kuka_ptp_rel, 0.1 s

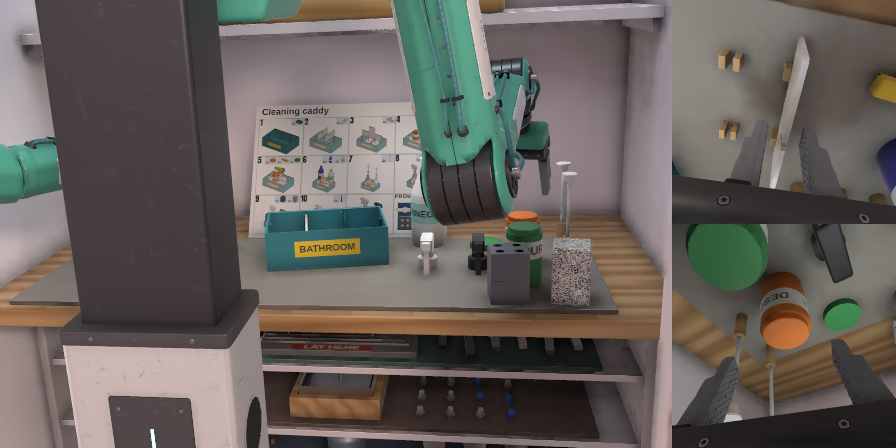R joints -5 10 12 108 6 -80 10, 501 -410 961, 40 -15 -90, 32 95 -1, 80. L joints -7 21 -30 106 7 -80 34, 402 185 866, 21 0 -98, -1 100 0, 28. Torso joints 908. Base. Camera -858 -316 1287, 95 16 -28, 15 -99 -5

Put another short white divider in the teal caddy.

; hold
